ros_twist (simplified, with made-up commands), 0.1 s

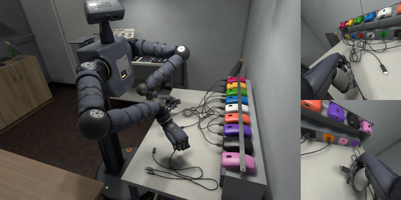R 486 -245 54, 10 9 -99, 82 -57 3, 0, tips 18 37 106, 19 51 108, 7 44 69, -10 41 62, -21 40 56. L 371 35 46, 35 -9 -93, -66 -73 -19, 10, tips 17 -30 107, 18 -65 108, 6 -44 74, -10 -40 66, -21 -39 59. Base. Camera 599 -840 672, -32 80 -51, 94 33 -8

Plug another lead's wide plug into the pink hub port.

right_twist: {linear: {x: 0.076, y: -0.006, z: -0.016}, angular: {x: 0.05, y: -0.03, z: -1.32}}
right_gripper: {position: 0.000}
right_thumb: {thumb_x: 0.000, thumb_y: 0.000, thumb_z: 0.000}
right_index: {index_x: 0.000, index_y: 0.000, index_z: 0.000}
right_middle: {middle_x: 0.000, middle_y: 0.000, middle_z: 0.000}
right_ring: {ring_x: 0.000, ring_y: 0.000, ring_z: 0.000}
right_little: {little_x: 0.000, little_y: 0.000, little_z: 0.000}
left_twist: {linear: {x: 0.000, y: 0.000, z: 0.000}, angular: {x: 0.00, y: 0.00, z: 0.00}}
left_gripper: {position: 0.010}
left_thumb: {thumb_x: 0.000, thumb_y: 0.000, thumb_z: 0.000}
left_index: {index_x: 0.000, index_y: 0.000, index_z: 0.000}
left_middle: {middle_x: 0.000, middle_y: 0.000, middle_z: 0.000}
left_ring: {ring_x: 0.000, ring_y: 0.000, ring_z: 0.000}
left_little: {little_x: 0.000, little_y: 0.000, little_z: 0.000}
cmd_vel: {linear: {x: 0.000, y: 0.000}, angular: {z: 0.00}}
